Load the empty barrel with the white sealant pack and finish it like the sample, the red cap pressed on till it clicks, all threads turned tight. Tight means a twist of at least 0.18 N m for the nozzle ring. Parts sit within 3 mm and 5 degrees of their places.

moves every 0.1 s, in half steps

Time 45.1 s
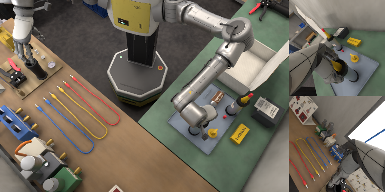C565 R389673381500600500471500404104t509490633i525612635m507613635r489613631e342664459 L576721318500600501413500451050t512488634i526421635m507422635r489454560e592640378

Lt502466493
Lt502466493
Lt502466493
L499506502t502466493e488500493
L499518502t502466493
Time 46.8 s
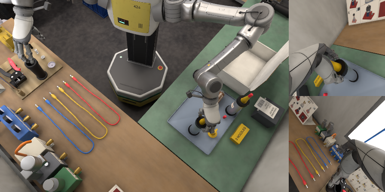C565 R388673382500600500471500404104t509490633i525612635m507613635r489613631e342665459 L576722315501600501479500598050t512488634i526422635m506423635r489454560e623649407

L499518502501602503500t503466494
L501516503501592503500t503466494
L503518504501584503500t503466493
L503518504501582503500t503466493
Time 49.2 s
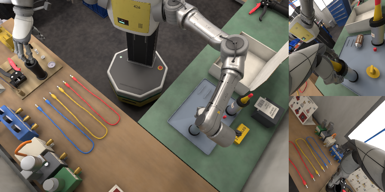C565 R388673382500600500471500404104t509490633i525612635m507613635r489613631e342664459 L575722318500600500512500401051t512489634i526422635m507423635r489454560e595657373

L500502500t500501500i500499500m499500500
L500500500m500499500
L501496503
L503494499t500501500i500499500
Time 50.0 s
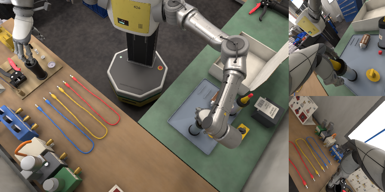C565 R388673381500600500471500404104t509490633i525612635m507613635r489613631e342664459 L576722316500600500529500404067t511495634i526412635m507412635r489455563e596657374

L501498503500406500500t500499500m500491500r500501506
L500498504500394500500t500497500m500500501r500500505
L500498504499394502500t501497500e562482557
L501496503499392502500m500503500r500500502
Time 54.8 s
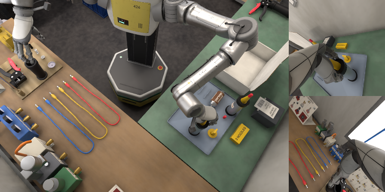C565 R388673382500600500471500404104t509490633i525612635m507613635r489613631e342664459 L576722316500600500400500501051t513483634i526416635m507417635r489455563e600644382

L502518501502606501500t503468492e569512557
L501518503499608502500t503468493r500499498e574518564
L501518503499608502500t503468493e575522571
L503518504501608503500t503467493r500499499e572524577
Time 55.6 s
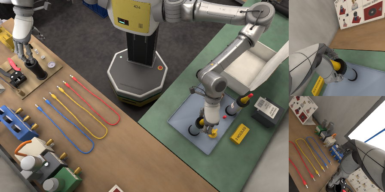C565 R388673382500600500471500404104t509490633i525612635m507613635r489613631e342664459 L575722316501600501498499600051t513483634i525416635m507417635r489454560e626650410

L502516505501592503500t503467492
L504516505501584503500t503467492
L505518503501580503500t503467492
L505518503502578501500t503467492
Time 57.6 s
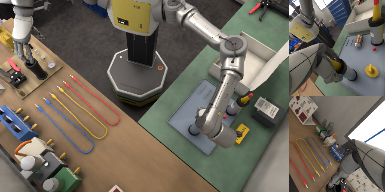C565 R388673382500600500471500404104t509490633i525612635m507613635r489613631e342664459 L576722317500600500512500401051t513483634i526417635m507417635r489454560e594657373

Lt503467492
Lt502472494i499515498m500514497
L504510500t501488499i499506499m500506499
L504504500t500501500i499500500m500500501
L503500502i500499500m500499500
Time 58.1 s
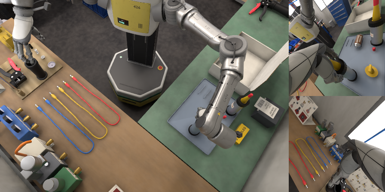C565 R388673381500600500471500404104t509490633i525612635m507613635r489613631e342664459 L576722317500600500512500401054t513485634i525415635m507416635r489454560e594657372

L503498502
L502496501t500500499i500499500m500500499
L503494504t500502500i500498500m500498500
L500496504500480500500t499506500i500494500m500494500r500501502
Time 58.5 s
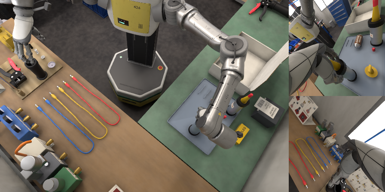C565 R389673381500600500471500404104t509490633i525612635m507613635r489613631e342664459 L576722317500600500513500401058t512487633i526413635m507413635r489454560e594657373

L501496503500454500500t499507500i500492500m500490500r500501506
L501498503500426500500t499504500i500494500m500493500r500503507e518498512
L501498503500406500500i500498500m500498500r500502507
L501498503499396502500r500501505
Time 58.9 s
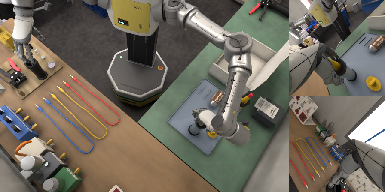C565 R389673381500600500471500404104t509490633i525612635m507613635r489613631e342664459 L576722317501600501564500423071t512492633i526406635m507406635r489457569e599656376

L501498503499392502500e563484556
L501498503499394502500
L501496503497392501500r500500501
L500496504497392501500e567480585
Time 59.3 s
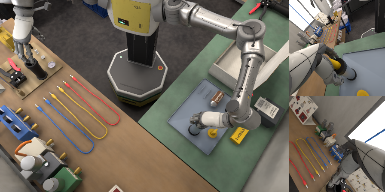C565 R389673381500600500471500404104t509490633i525612635m507613635r489613631e342664459 L576722316502600501599499490070t512492633i526406635m507406635r489457571e613653390

L500496504497392501500
L500498504497398501500
L501498503496404503500
L499498502496408503500
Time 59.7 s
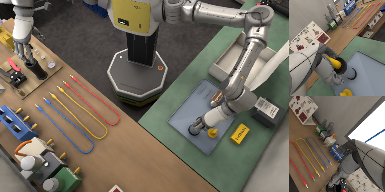C565 R389673381500600500471500404104t509490633i525612635m507613635r489613631e342664459 L577722316501600502581498558070t512492633i526406635m507406635r489457571e624650407

L496498503497412501500
L495496504496418500500
L495496504496418500500
L495498504496416500500
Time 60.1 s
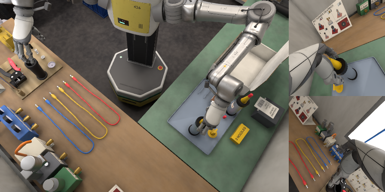C565 R389673381500600500471500404104t509490633i525612635m507613635r489613631e342664459 L577722317500600502534498594070t512492633i526406635m507406635r489457571e628652415

L496498503496410500500
L497498501498402499500e481490464
L497498501498396499500
L497498501497394496500
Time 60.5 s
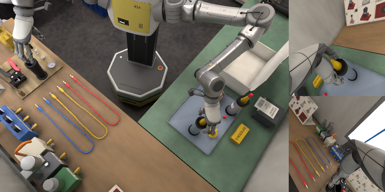C565 R389673381500600500471500404104t509490633i525612635m507613635r489613631e342664459 L576722317499600501464499593070t512492633i526406635m507406635r489457571e626650409

L499500502499394497500e442480419
L499498502499392497500
L499496502500392496500
L499498502502392497500e419484416
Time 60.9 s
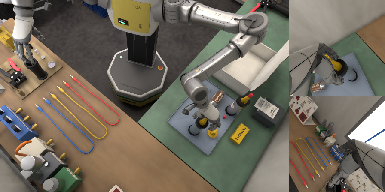C565 R389673381500600500471500404104t509490633i525612635m507613635r489613631e342664459 L576722317498600500409499542070t512492633i526406635m507406635r489457571e614647394

L499496502502394497500
L501496503502394497500
L500498504504400497500e428498441
L498498503504414497500e432490453
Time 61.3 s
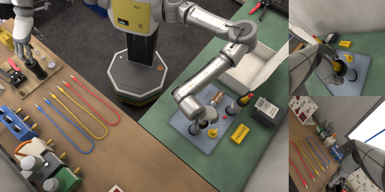C565 R389673381500600500471500404104t509490633i525612635m507613635r489613631e342664459 L577722317499600500405499470070t512492633i526406635m507406635r489457571e600645381

L498496503502440497500e443486466
L499496502501470498500
hold
L501498503
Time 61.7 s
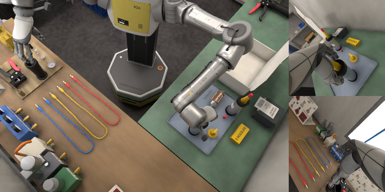C565 R389673381500600500471500404104t509490633i525612635m507613635r489613631e342664459 L576722317500600500412500452070t512492633i526406635m507406635r489457571e594643378

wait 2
Lt500497500i500501500m500501500
Lt501494500i500505500m500505500
Lt501491500i500508500m500508500
Lt502490500i500510500m500510500
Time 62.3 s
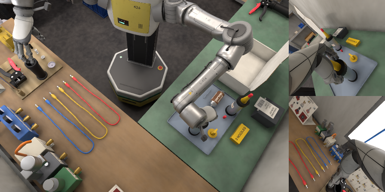C565 R389673381500600500471500404104t509490633i525612635m507613635r489613631e342664459 L576722317500600500412500452060t512487634i526411635m507411635r489457571e594643378

Lt500501500i500510500m500510500
Li500503500
Lt501488499i499502499m500502499r500500499
Lt502473496i499506499m500504498r500500497
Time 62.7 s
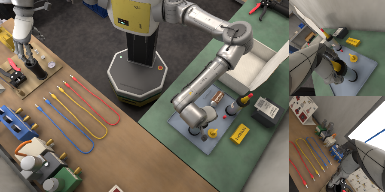C565 R389673381500600500471500404104t509490633i525612635m507613635r489613631e342664459 L576722317500600500412500452055t512489634i526418636m507418635r489457571e594643378

L499500502t503464493i499513498m500511497
L501508503500498500500t503468493m500514496r500500497
L503520504500502500500t503468493i498518497m500517496r500500497
L503520502500522500500t503468493r500500497
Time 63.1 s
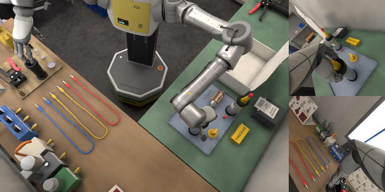C565 R388673382500600500471500404104t509490633i525612635m507613635r489613631e342664459 L576722317500600500412500452051t513483634i526416635m507416635r489457567e594644377

L503518502502548501500t503468492m499515496r500500497
L504518500502576501500t503467492r500499497e536502525
L504518500500596500500t503468492r500499497e551500540
L503518502500606500500t503468492r500499497e563504551
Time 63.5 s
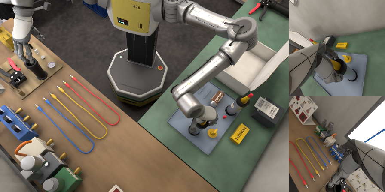C565 R388673382500600500471500404104t509490633i525612635m507613635r489613631e342664459 L576722316500600500400500499051t513483634i526417635m506417634r489456563e601643383

L502518501501608503500t503467493r500499498
L502518501501608503500t503468493
L501518503499606502500t503468493r500498499
L501516503499608502500t503467493
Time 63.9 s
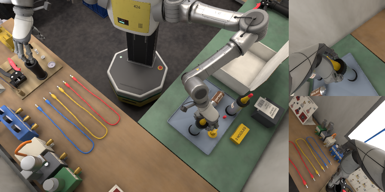C565 R388673382500600500471500404104t509490633i525612635m507613635r489613631e342664459 L576723316500600500421500562051t513483634i526417635m506417634r489455561e616646397

L501516503501608503500t503467493
L500516504501608503500t503467493
L500518504501606503500t503467493
L502516505499598502500t503467493
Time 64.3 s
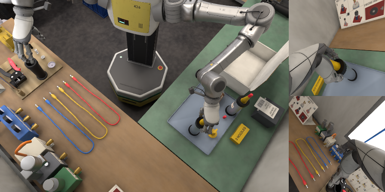C565 R389673382500600500471500404104t509490633i525612635m507613635r489613631e342664459 L575723316501600501496499600051t513483634i526417635m506417634r489453560e626651411

L503516504501588503500t503467492m501515497
L503516504501584503500t503467492e498490503
L503516504501580503500t503467493e491488488
L504516505502576501500t503467493e485494473
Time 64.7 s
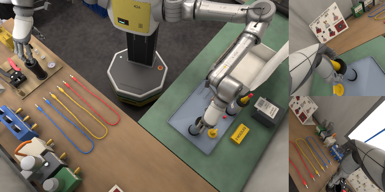C565 R388673382500600500471500404104t509490633i525612635m507613635r489613631e342664459 L575723316501600500548500588051t513483634i526417635m506417634r489453560e627650413

L504518505502580501500t503467493e481504460
L503516504502586501500t503468493e473508446
L502516505503592502500t503468493
L502516505503602502500t503468493
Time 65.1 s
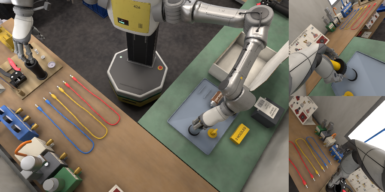C565 R388673382500600500471500404104t509490633i525612635m507613635r489613631e342665459 L575723317501600499589500546051t513483634i526417635m506417634r489453560e623650404

L503516504503606502500t503468493
L503516504504608500500t503467493
L503516504503608499500t503468493e426526406
L503516504503608499500t503467492e423524413
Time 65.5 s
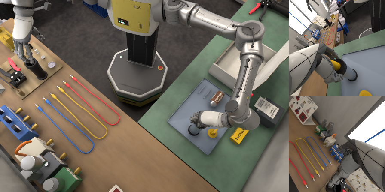C565 R388673381500600500471500404104t509490633i525612635m507613635r489613631e342664459 L576723317500600499593500464051t513483634i526417635m506417634r489453560e611654387

L503516504503608499500t503467492e422524422
L505516503504608497500t503467492e424520435
L505514503504602497500t503467493e433512449
L503514502504590497500t503467493
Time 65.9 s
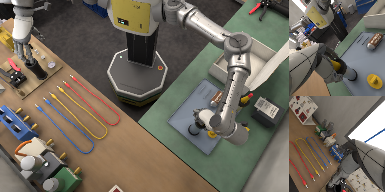C565 R388673381500600500471500404104t509490633i525612635m507613635r489613631e342664459 L576723317499600499550500413051t513483634i526417635m506417634r489453560e598657375

L503514502502568497500t503467492
L503514502502538497500t503467492
Lt503467492
Lt503467492
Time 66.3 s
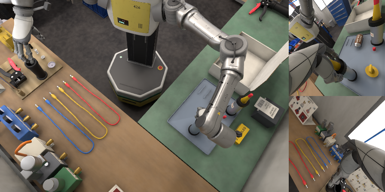C565 R388673382500600500471500404104t509490633i525612635m507613635r489613631e342664459 L576723317500600500512500401051t513484634i526417635m506417634r489453560e594657373

Lt503467492
Lt502478496i499511498m500510498
L505508503t500495500i500503500m500502500
L505502503t500501500i500499500m500499500
L503500502
L502496501i500499500m500499500
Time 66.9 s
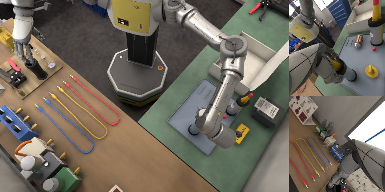C565 R389673381500600500471500404104t509490633i525612635m507613635r489613631e342664459 L576723317500600501512500401055t513486634i527416635m506415634r489453560e594657373

L501494503t500500499i500499500
L500494504500492500500t500503500i500496500m500497500
L500496504500468500500t499507500i499493500m500492500r500502504
L501498503500442500500i499492500m501491500r500503507e511500509
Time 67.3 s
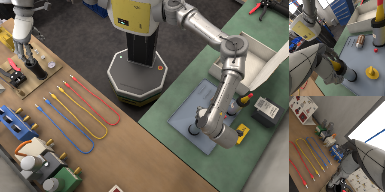C565 R389673381500600500471500404104t509490633i525612635m507613635r489613631e342664459 L576722317500600501521501402062t512489633i526411635m506411635r489454561e595657373

L502500501497416501500m501495500r500503507
L501498503497398501500t500500501m500499501r500501506e545486534
L503498504499390502500r500500504
L501496503499388502500t500499500
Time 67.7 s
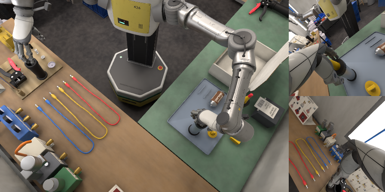C565 R389673381500600500471500404104t509490633i525612635m507613635r489613631e342664459 L576723317501600500578499437070t512492634i526406635m507406635r489456570e604654381

L501496503499390502500e569482573
L499496502499390502500
L498496503497390501500
L500498504497390501500
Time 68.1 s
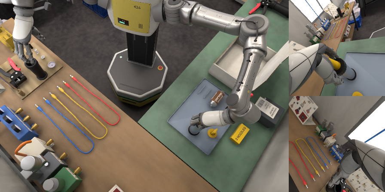C565 R389673381500600500471500404104t509490633i525612635m507613635r489613631e342664459 L576723317502600502599498511070t512492634i526406635m506406636r489456571e618651398

L501498503496398503500
L501498503496408503500
L498496503496414500500
L496496503496418500500
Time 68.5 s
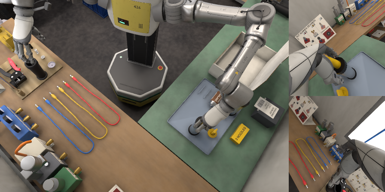C565 R389673381500600500471500404104t509490633i525612635m507613635r489613631e342664459 L577723317501600502569498572070t512492634i526406635m506406636r489456571e627651412

L494496503496420500500
L495498504497424501500
L496498503496430500500
L497498501496456500500
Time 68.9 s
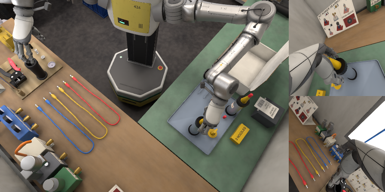C565 R389673381500600500471500404104t509490633i525612635m507613635r489613631e342664459 L576722317500600502521498598070t512492634i526406635m506406636r489456571e629652415

hold
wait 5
L501498503
hold
hold
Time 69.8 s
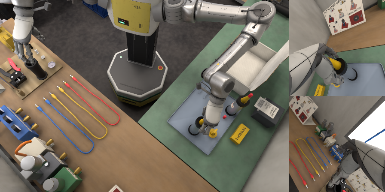C565 R389673381500600500471500404104t509490633i525612635m507613635r489613631e342664459 L576722317500600500515500599070t512492634i526406635m506406636r489456571e629652415

hold
Lt501496500i500504500m500504500
Lt501493500i500507500m500507500
Lt502490500i500510500m500510500
Lt502489501i500510500m500510500
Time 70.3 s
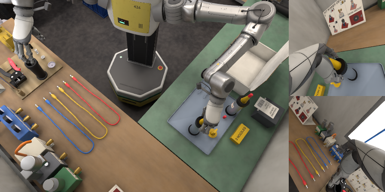C565 R389673381500600500471500404104t509490633i525612635m507613635r489613631e342664459 L576722317500600500515500599054t513484634i526414635m506414636r489456571e629652415

Lt502490501i500499500m500511500
Lt500495500i499502500m500502499
Lt501483497i499509499m500508497r500500498
Lt502472493i499516498m500514495r500500497
L498506503t502470492i499517497m500516495r500500497
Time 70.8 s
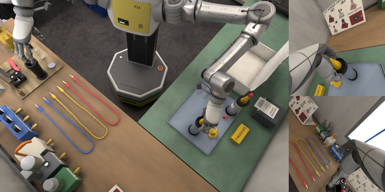C565 R389673381500600500471500404104t509490633i525612635m507613635r489613631e342664459 L576722317500600500515500599051t513482634i526415636m507416635r489456568e629652415

L498520503t503468492i498519497m500518495r500500497
L499526502500514500500t502468492r500500497
L501524503502538501500t503468492i498518497r500500497
L501524503502556501500t503468492r500499497
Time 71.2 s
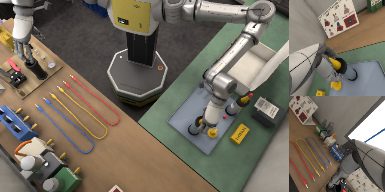C565 R388673382500600500471500404104t509490633i525612635m507613635r489613631e342664459 L576723317500600499532501595050t513482634i526415635m507416635r489456565e629652415

L503524502503562499500t503468492r500499497
L503522502503564499500t503468492r500499497
L503522504503566499500t503468492
L503522504503566499500t503468492r500499498
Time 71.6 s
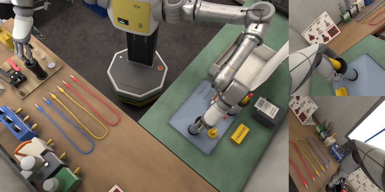C565 R388673382500600500471500404104t509490633i525612635m507613635r489613631e342664459 L576723316500600499571501571050t513482634i526416635m507417634r489455561e627651413

L503522504504564500500t503468492
L503522504504566500500t503468492r500499499
L501520503504566500500t503468492e468504443
L501520503503566499500t503468492e464506441
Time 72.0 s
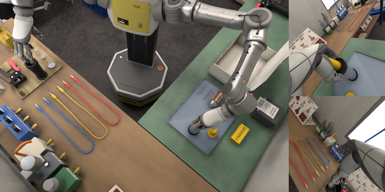C565 R388673382500600500471500404104t509490633i525612635m507613635r489613631e342664459 L576723316500600499595501532050t513482634i526416635m507417634r489454560e623652404

L503520504503566499500t503468492e462512437
L503520504503566499500t503468492e460516436
L503520504504566497500t503468492
L503520502504568497500t503468492
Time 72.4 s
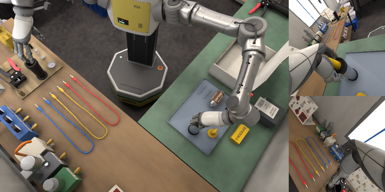C565 R388673382500600500471500404104t509490633i525612635m507613635r489613631e342664459 L575724316499600499599501487050t513482634i526416635m506417634r489454560e616653393

L503518502504568497500t503468492
L502518501502568497500t503468492
L502518501501568498500t503468492e448518446
L501518503501554498500t503467492
